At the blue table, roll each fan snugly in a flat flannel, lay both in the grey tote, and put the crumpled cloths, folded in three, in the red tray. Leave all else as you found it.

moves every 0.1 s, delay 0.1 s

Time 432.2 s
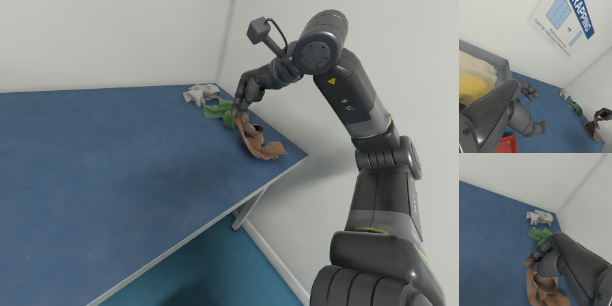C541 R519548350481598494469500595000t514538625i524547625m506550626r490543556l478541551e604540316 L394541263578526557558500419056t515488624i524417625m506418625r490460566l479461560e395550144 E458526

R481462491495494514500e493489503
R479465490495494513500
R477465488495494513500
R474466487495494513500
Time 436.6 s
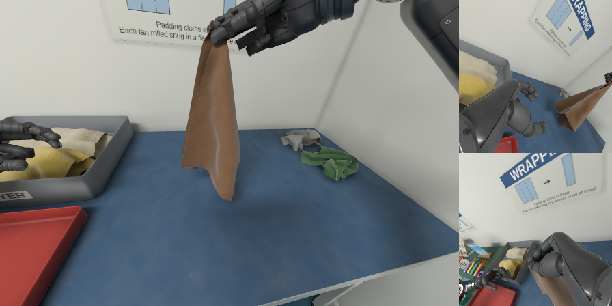C534 R498498328414547482479500598000t513539625i524547625m506551626r490543556l478541551e602523283 L425544308596526511512500401056t515488624i524417625m506418625r490460566l479461560e368553204 E488513

hold
hold
hold
hold
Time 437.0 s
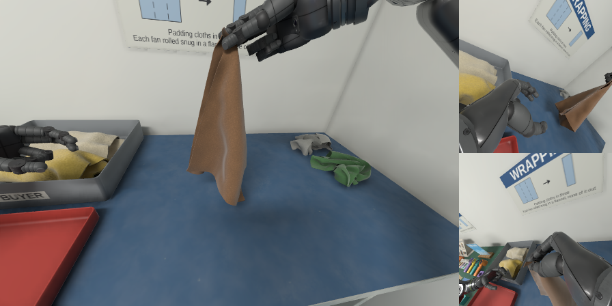C533 R501498328413547484482500598000t513539625i524547625m506551626r490543556l478541551e603523280 L427545310596526509509500400056t515488624i524417625m506418625r490460566l479461560e368553207 E490512

hold
hold
hold
hold
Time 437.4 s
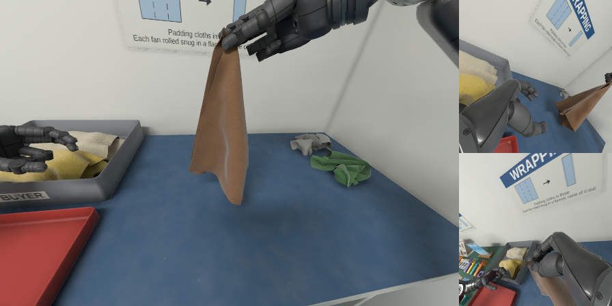C533 R501498328413547484482500598000t513539625i524547625m506550626r490543556l478541551e603523280 L427545310596526509509500400056t515488624i524417625m506418625r490460566l479461560e368553207 E490512

hold
hold
hold
hold
hold
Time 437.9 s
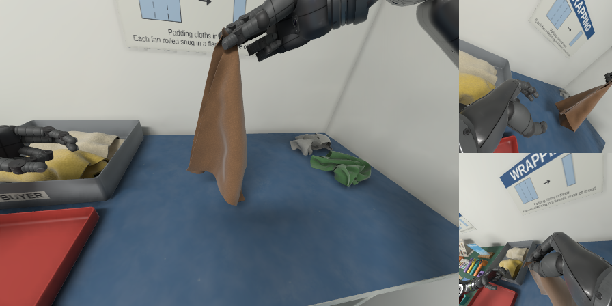C533 R501498328413547484482500598000t513539625i524547625m506550626r490543556l478541551e603523280 L427545310596526509509500400056t515488624i524417625m506418625r490460566l479461560e368553207 E490512

hold
hold
hold
hold
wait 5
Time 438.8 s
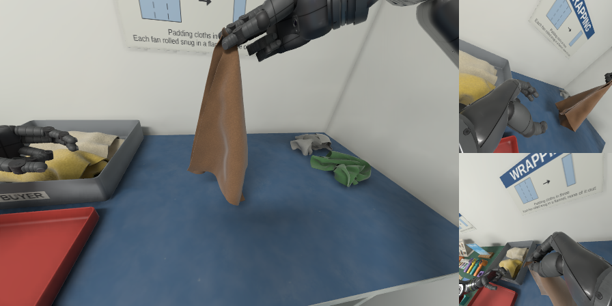C533 R501498328413547484482500598000t513539625i524547625m506550626r490543556l478541551e603523280 L427545310596526509509500400056t515488624i524417625m506418625r490460566l479461560e368553207 E490512

hold
hold
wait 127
L508500499t500494500i500506500m500506500
L516501500500499499500t500488500i500512500m500511500
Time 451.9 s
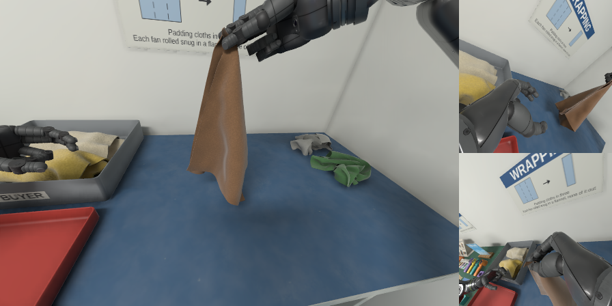C533 R501498328413547484482500598000t513538625i524547625m506550626r490543556l478541551e603523280 L427545310596526509509500400056t515488624i524417625m506418625r490460566l479461560e368553207 E490512

L527503501500498499500t500488500i500512500m500512500
L533505502500498498500t500495499i500502500m500502499r500500499l500500499
L538506503500498498500t501484497i499506499m500507498r500500497l500500498e501495511
L538506503500498498500t500499500i500502500m500502500r500500499l500501500e502495514
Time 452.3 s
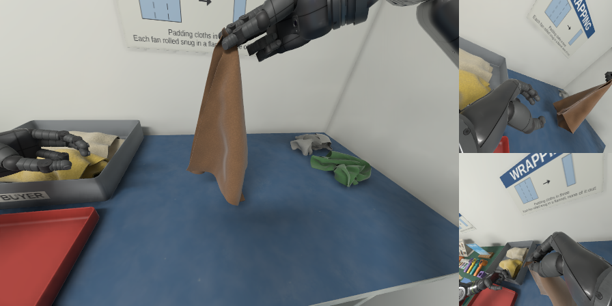C533 R501498328413547484482500598000t513538625i524547625m506550626r490543556l478541551e603523280 L435546311596524511511500401033t515477624i524429625m506429625r490460566l479461560e368554208 E490512

L538505503501498499500t500492498i500506499m500506499l500500499
L537507503500498498500t499506501i501499500m500499501r500500502l500500501
R501499499 L538507503500498498500i500499501r500500501
L536506503500498498500
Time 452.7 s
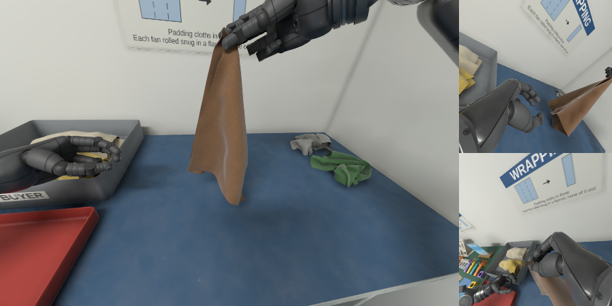C533 R501498328413547484482500598000t513538625i524547625m506550626r490543556l478541551e603523280 L449549313597522513513500401022t515470623i524432624m506433624r490460565l479461559e369552214 E490512

L530504502501498499500
L522503502e506479515
L517503501e505477511
L516503500e506490511
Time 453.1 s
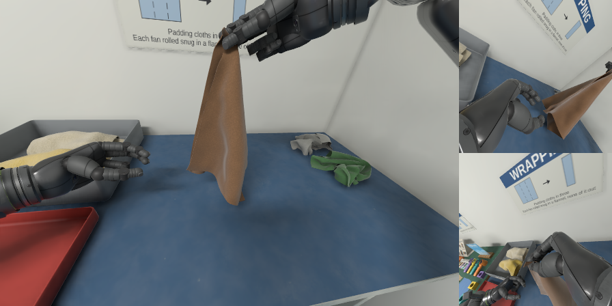C533 R501498328413547484482500598000t513538625i524547625m506550626r490543556l478541551e603523280 L461551314597520515516500401030t515475624i523431626m506431625r490460566l479461559e370546220 E490512

L519504500500499499500e503511515
L525506502e504532523
L528506504500498498500
L526505503500498498500
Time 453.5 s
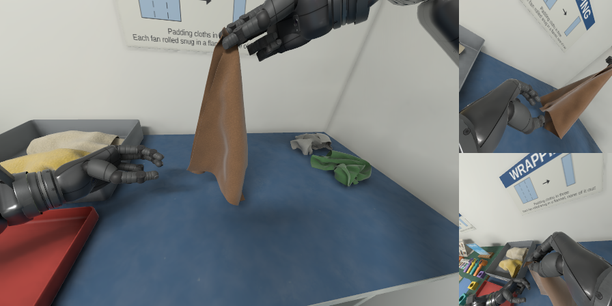C533 R501498328413547484482500598000t513538625i524547625m506550626r490543556l478541551e603523280 L468553314597520516516500401030t515475624i523431626m506431625r490460566l479461559e372547226 E490512

L520503502
L511500501
hold
L501499499
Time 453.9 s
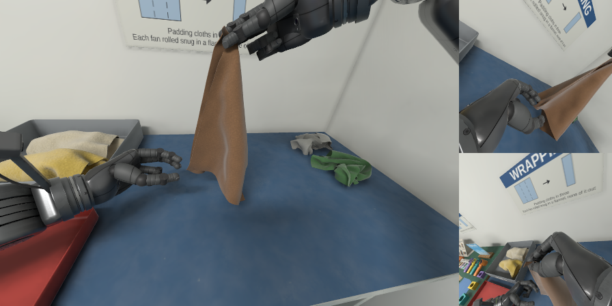C533 R501498328413547484482500598000t513538625i524547625m506550626r490543556l478541551e603523280 L476555316597518517518500402030t515475624i523431626m506431625r490460566l479461559e375556233 E490512

hold
hold
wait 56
L502500499
L505500499
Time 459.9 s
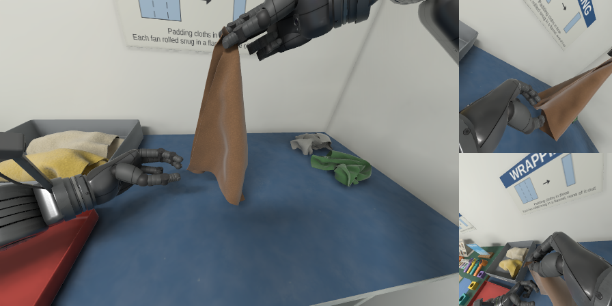C533 R501498328413547484482500598000t513538625i524547625m506550626r490543556l478541551e603523280 L476555316597518517518500402030t515475624i523431626m506431625r490460566l479461559e375556233 E490512

L508501499
L509501500501499499500
L510502500
L510502500
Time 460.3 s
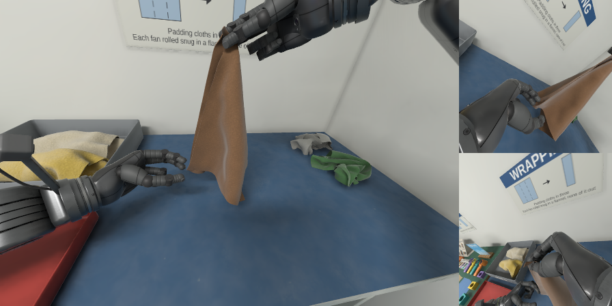C533 R501498328413547484482500598000t513538625i524547625m506550626r490543556l478541551e603523280 L479555316597518518518500402030t515475624i523431626m506431625r490460566l479461559e376559235 E490512

L511500500
L511500500
L511500500
L510500500
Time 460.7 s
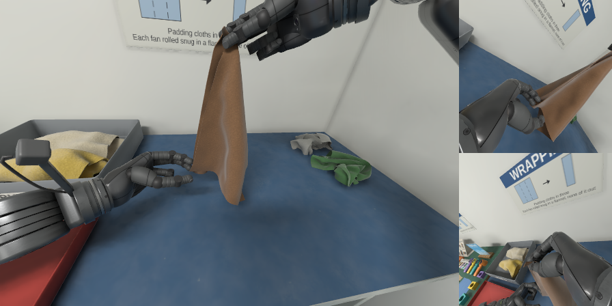C533 R501498328413547484482500598000t513538625i524547625m506550626r490543556l478541551e603523280 L483556316597517518519500402030t515475624i523431626m506431625r490460566l479461559e378562239 E490512

L508500500
L506499500
hold
L502499499
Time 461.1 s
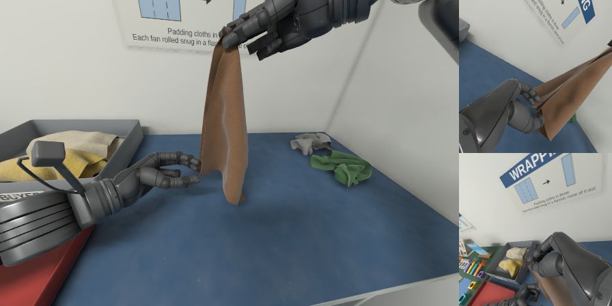C533 R501498328413547484482500598000t513538625i524547625m506550626r490543556l478541551e603523280 L486556317597517518519500402030t515475624i523431626m506431625r490460566l479461559e380564242 E490512

hold
hold
hold
hold
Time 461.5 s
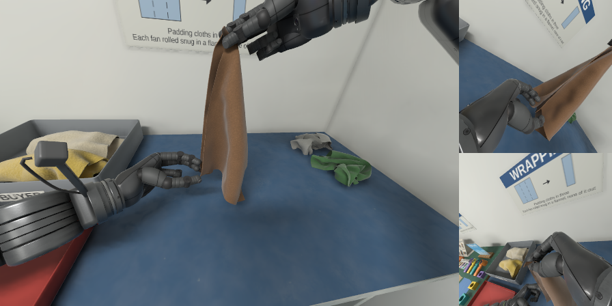C533 R501498328413547484482500598000t513538625i524547625m506550626r490543556l478541551e603523280 L486556317597517518519500402030t515475624i523431626m506431625r490460566l479461559e380564242 E490512

hold
L499499499
hold
hold
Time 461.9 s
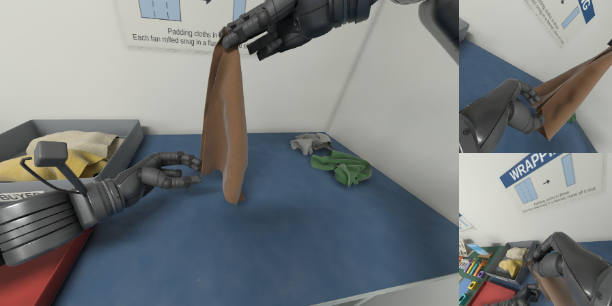C533 R501498328413547484482500598000t513538625i524547625m506550626r490543556l478541551e603523280 L486557317597517518519500402030t515475624i523431626m506431625r490460566l479461559e380564242 E490512

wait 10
Lt500497500i500505499m500503500
Lt500496500i500506499m500505500
Li500506500
Lt500496500i500504500m500505500
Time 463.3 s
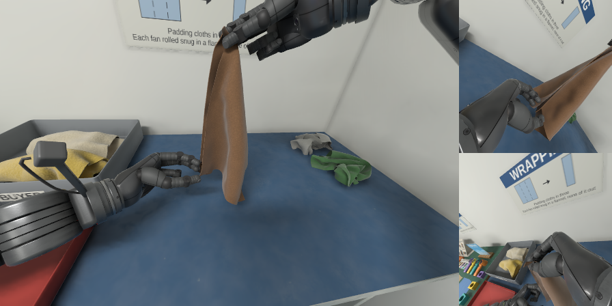C533 R501498328413547484482500598000t513538625i524547625m506550626r490543556l478541551e603523280 L486557317597517518519500402024t515473624i523434625m506434625r490460566l479461559e380564242 E490512

Li500504500m500505500
Lt500497500i500505500m500505500
Lt500497500i500504500m500505500
Lt500497500i500505500m500505500
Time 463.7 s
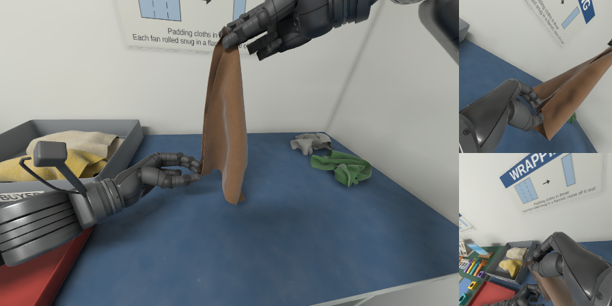C533 R501498328413547484482500598000t513538625i524547625m506550626r490543556l478541551e603523280 L486557317597517518519500402015t515470624i523440625m506440625r490460566l479461559e380564242 E490512

Lt500496500i500505500m500505500
Lt500496500i500505500m500505500
Lt500496500i500505500m500505500
Lt500496500i500505500m500505500
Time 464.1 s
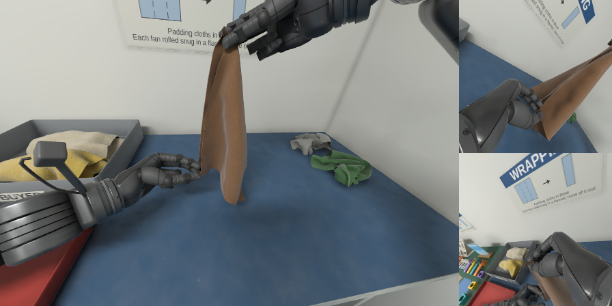C533 R501498328413547484482500598000t513538625i524547625m506550626r490543556l478541551e603523280 L486557317597517518519500402005t515465624i524446626m506446625r490460566l479461559e380564242 E490512

Lt500496500i500505499m500505500
Lt500496501i500505499m500505500
Lt500496500
Lt500494500
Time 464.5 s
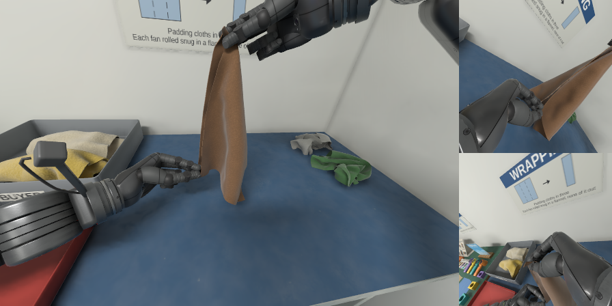C533 R501498328413547484482500598000t513538625i524547625m506550626r490543556l478541551e603523280 L486557317597517518519500402000t515462625i524451625m506451626r490460566l479461559e380564242 E490512

Lt500492499
hold
Lt500493498i499503499m500504498
Lt501483493i497509497m499509495r500500498l500500498
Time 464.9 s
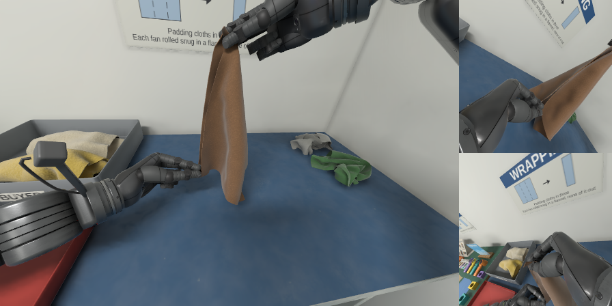C533 R501498328413547484482500598000t513538625i524547625m506550626r490543556l478541551e603523280 L486557317597517518519500402000t515459626i525451625m506451627r490460566l479461559e380564242 E490512

Lt503471486i495514494m498515491r500500497
Lt504464480i493518491m497518488r500500497l501500497
Lr500500497l501499497
Lr500500497
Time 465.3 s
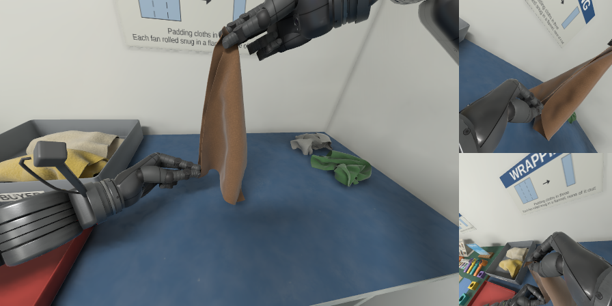C533 R501498328413547484482500598000t513538625i524547625m506550626r490543556l478541551e603523280 L486557317597517518519500402000t515455624i524452625m506453625r490460563l479461557e380564242 E490512

Lr500500497l500500498
Lr500500497l500500498
Ll500500498
Lr500499497l500499498
Ll500499498
hold
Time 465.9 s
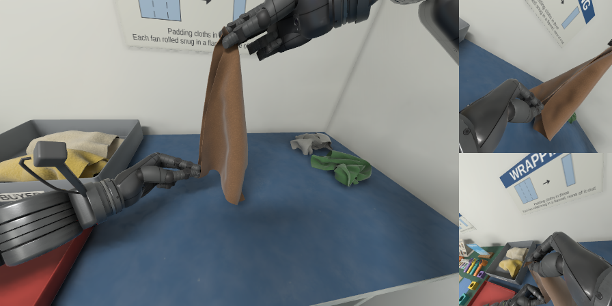C533 R501498328413547484482500598000t513538625i524547625m506550626r490543556l478541551e603523280 L486557317597517518519500402000t515455624i524452625m506453625r490460558l478459553e380564242 E490512

Lr500499499l500499499
Ll500499499
Lr499499499
Lr499499499
Lr500498499
hold
Lr500499500
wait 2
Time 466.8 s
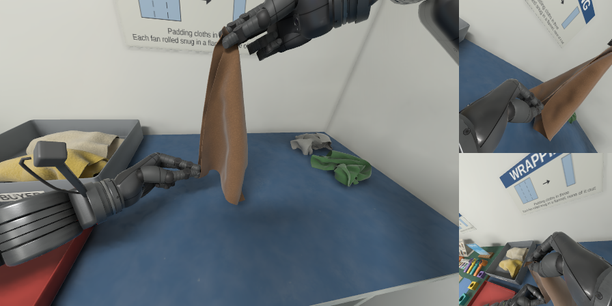C533 R501498328413547484482500598000t513538625i524547625m506550626r490543556l478541551e603523280 L486557317597517518519500402000t515455624i524452625m506453625r490457556l478458551e380564242 E490512

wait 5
L497499498500499500500t504473485i495514493m498513491r500500501l500500501
L493498498500497500500t502492494i499499499m500498497r500501502l501502502
L489497497500493501500t500515500i500483500m501485499r500501505l501501504
L487496497500490501500t500523501i502480501m500481501r500502505l500502504e497502493
L490496496500488500500i501484500m500483501l500501503
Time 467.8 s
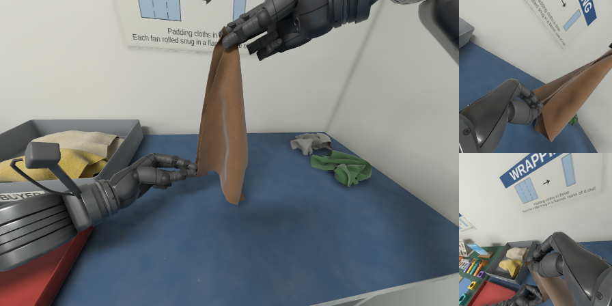C533 R501498328413547484482500598000t513538625i524547625m506550626r490543556l478541551e603523280 L484556317596517522523500403000t516456622i524447625m506448624r490458558l478459553e379565240 E490512

L493496496500487500500i500490500m500488501r500500502
L497497495500486500500r500500502l501500502
L498496496500484500500r500500502
L500497496500485500500r500500502
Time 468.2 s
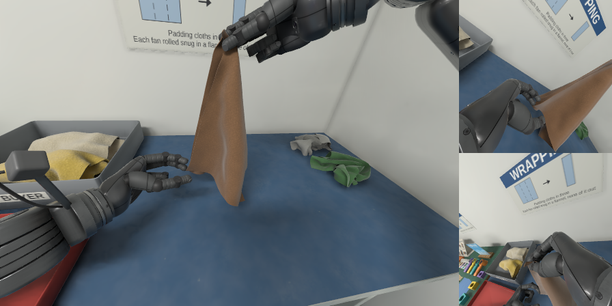C533 R501499328413547484482500598000t513538625i524547625m506550626r490543556l478541551e603523280 L480556316591518538539500408033t515478624i524429625m507430625r490459562l478460556e379568240 E490512

L501497497500488500500r500500502l500500502
hold
hold
L501499499r500501501
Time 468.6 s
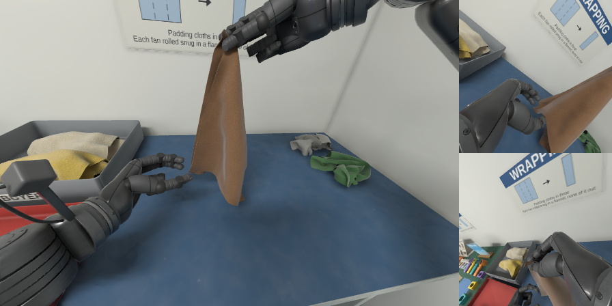C533 R501499329413547484482500598000t513538625i524547625m506550626r490543556l478541551e603523280 L480555316584518552553500415035t515478624i524429625m507429625r490459565l478460559e383570245 E490512

hold
hold
L500499499
hold
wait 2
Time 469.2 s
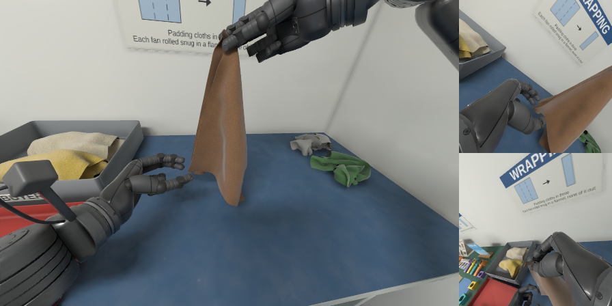C533 R501499328413547484482500598000t513538625i524547625m506550626r490543556l478541551e603523280 L480555316584518552553500415035t515478624i524429625m507429625r490460566l478460559e383570245 E490512

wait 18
L502499500498499504500t500499500i500501500m500501500e502491506
L503499502496499507500
L503498502496499506500t500490498i499505499m499505498r500500499
L505499501t500498500i500502500m500502500r500500501
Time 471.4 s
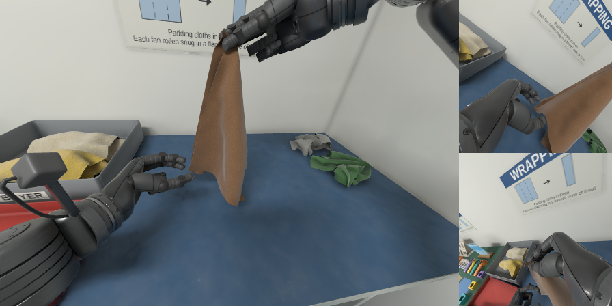C533 R501498328413547484482500598000t513538625i524547625m506550626r490543556l478541551e603523280 L480555317582524552554500416033t515477624i524430625m507430625r490460566l478460559e384567247 E490512

L519501501499500502500t500494499i499503499m500503499r499500500
L533503502t501485496i499508498m500508498r500500498l501500498e527502532
L530503502t500499500i500501500m500501500r500500499l500501500e524501527
Lt500493498i500504499m500504499r500500499l500500499e513501513
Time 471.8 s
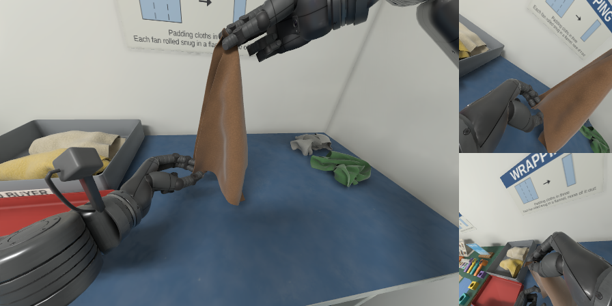C533 R501498328413547484482500598000t513538625i524547625m506550626r490543556l478541551e603523280 L488556318581527552554500416014t516465622i523436624m506437623r490460565l479460558e389566254 E490512

L503499500t499509503i501496502m500496502r500500502l500500502
Lm500497501
L500499499500500500500i500497501r500500501
hold
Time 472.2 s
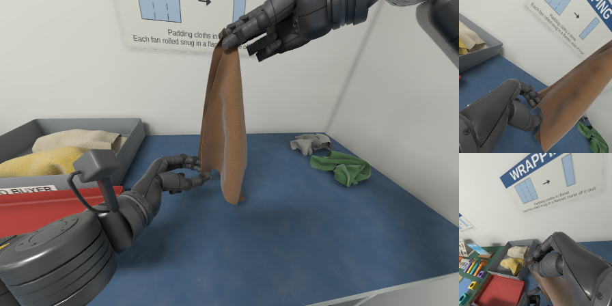C533 R501498328413547484481500598000t513538625i524547625m506550626r490543556l478541551e603523280 L490557318581527552554500416023t515472624i524433626m506434625r490460566l478461560e392567257 E490512

hold
Lt500501500
hold
hold
hold
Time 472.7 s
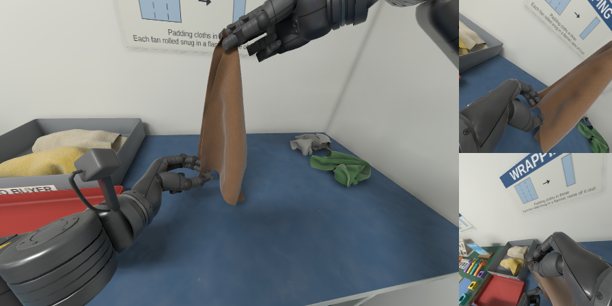C533 R501498329413547484482500598000t513538625i524547625m506550626r490543556l478541551e603523281 L490557318581527552554500416025t515473625i523433625m506433625r490460566l478461560e392567257 E490512

hold
hold
hold
hold
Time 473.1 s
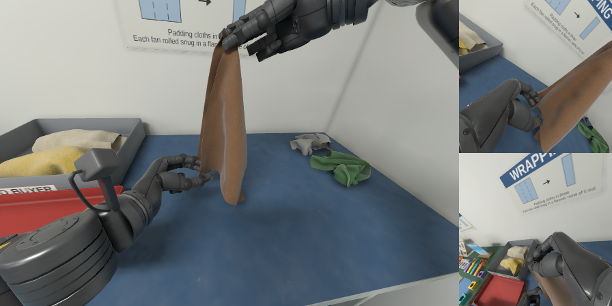C533 R501498328413547484482500598000t513538625i524547625m506550626r490543556l478541551e603523281 L490557318581527552554500416025t515473625i523433625m506433625r490460566l478461560e392567257 E490512

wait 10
L502499500t500497500i500502500m500502500
L502500501499501500500t500494500i500505500m500504500
L502500502m500504500
L501499502t500494500i500505500m500505500
L501498502t500495500i500505500m500505500
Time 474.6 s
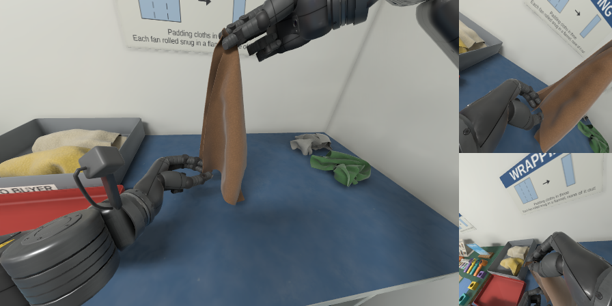C533 R501498328413547484482500598000t513538625i524547625m506550626r490543556l478541551e603523280 L490557319581528551553499415016t515468625i523438625m506437625r490460566l478461560e392567257 E490512

L500498502t500495500i500505500m500505500
Lt500495500i500505500m500505500
L499499502t500495500i500505500m500505500
L498499502t500495500i500505500m500505500
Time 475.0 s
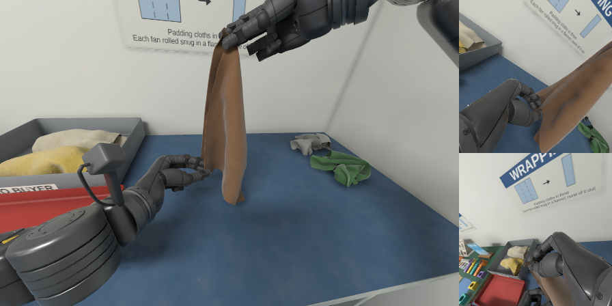C533 R501498328413547484482500598000t513538625i524547625m506550626r490543556l478541551e603523280 L491557319581528551553499415004t515462625i524443626m506443625r490460566l478461560e392566258 E490512

L498499502t500494500i500505500m500505500
Lt500494500i500506500m500505500
L498499500t500493499i500506499m500506500
Lt500495499i499507498m500507499
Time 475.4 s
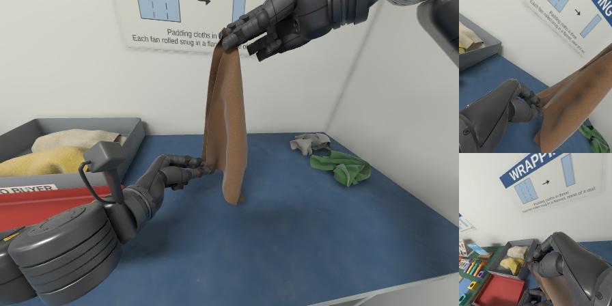C533 R501498328413547484482500598000t513538625i524547625m506550626r490543556l478541551e603523280 L490557320581528551553499415000t515460626i525447626m507447626r490460566l478461560e392567257 E490512

Lt501481494i497510496m499510495r500500499l500500499
Lt503467487i494516493m498515491r500500497l501500497
Lt505457479i492520490m497519488
Li492519491r500500497l501500497
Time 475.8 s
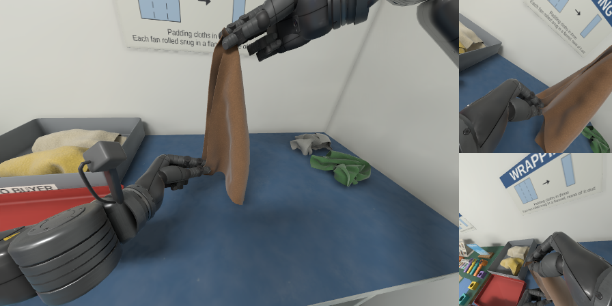C533 R501498328413547484482500598000t513538625i524547625m506550626r490543556l478541551e603523280 L490557320581528551553499415000t514458626i526452625m506449626r490460564l479461558e392567257 E490512

Li492515492r500500497l501500498
Li492516492l501500498
Li493518491r500500497l500500498
Ll500500498
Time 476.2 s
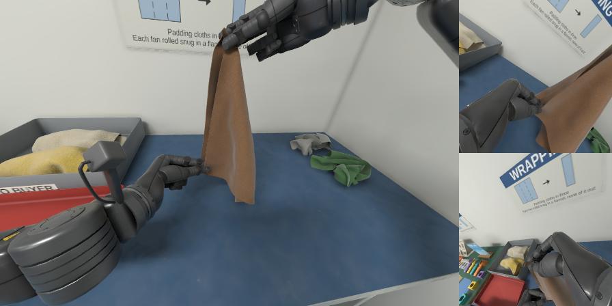C533 R501498328413547484482500598000t513538625i524547625m506550626r490543556l478541551e603523280 L490557320581528551553499415000t514455625i525451625m506450626r490460561l479461555e392567257 E490512

Li492518491r500499497l500500498
Ll500499498
Lr500499498l500499498
Lr500499498
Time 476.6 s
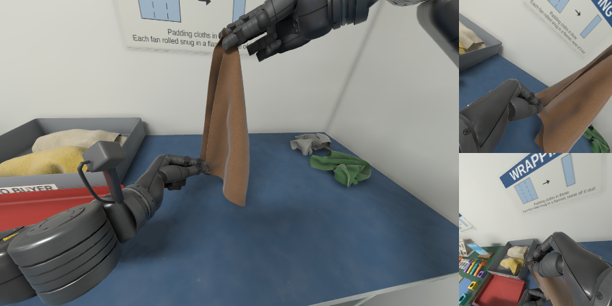C533 R501498328413547484482500598000t513538625i524547625m506550626r490543556l478541551e603523280 L490557320581528551553499415000t515454625i526451625m506449627r490459558l479460553e392567257 E490512

Ll500499499
Lr499499499l500499499
Lr499499499
Lr500498499
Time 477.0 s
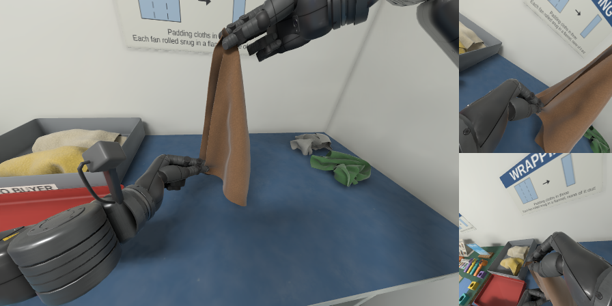C533 R501498328413547484482500598000t513538625i524547625m506550626r490543556l478541551e603523280 L490557320581528551553499415000t515453625i526451625m506449627r490458556l478459551e392567257 E490512

hold
hold
hold
hold
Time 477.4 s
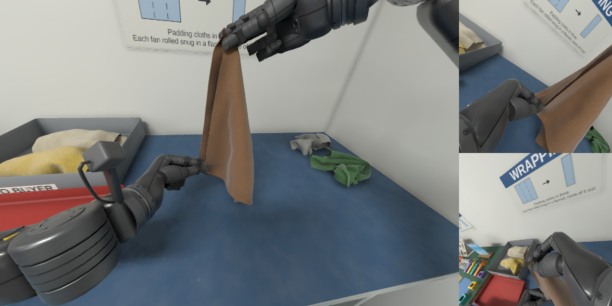C533 R501498328413547484482500598000t513538625i524547625m506550626r490543556l478541551e603523280 L490557320581528551553499415000t515453625i526451625m506449627r490457556l478458551e392567257 E490512

hold
hold
hold
hold
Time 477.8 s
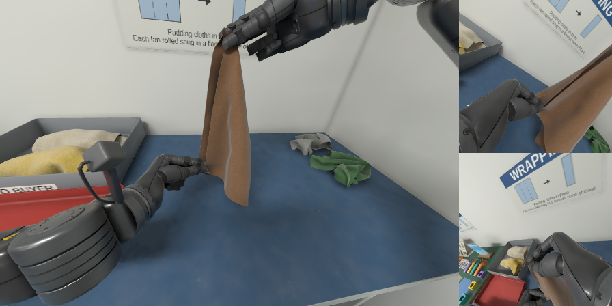C533 R501498328413547484482500598000t513538625i524547625m506550626r490543556l478541551e603523280 L490557320581528551553499415000t515453625i526451625m506449627r490457556l478458551e392567257 E490512

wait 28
Rm498482489
hold
hold
hold
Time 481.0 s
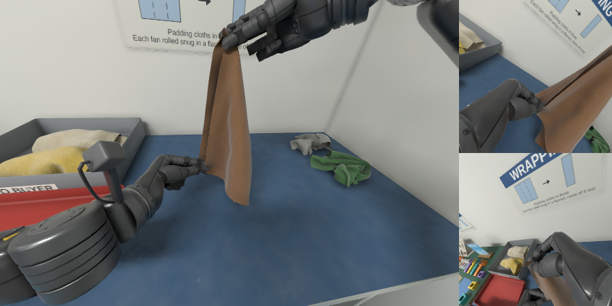C533 R501498328413547484482500598000t514538625i524547625m507550626r490543556l478541551e603523280 L490557320581528551553499415000t515453625i526451625m506449627r490457556l478458551e392567257 E490512

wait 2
R504498498 L494495500499501503500
R509498497 L488491501498503506500
R515497496 L480484503496505509500
R518497495 L476480503494506512500
R519497496500500501500 L474475502493506513500e484463483
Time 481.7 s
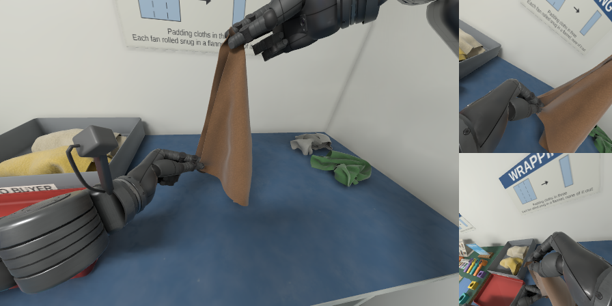C533 R504498328413547484482500598000t514538625i524547625m507550626r490543556l478541551e605524279 L486555321581534547550500414000t515453625i526451625m506449627r490457556l478458551e389562254 E490512

R519498499 L476473500494507513500e487464484
R517500501 L478472498494507513500
R516501503 L479471498494506513500
R515501502 L481468497494506513500
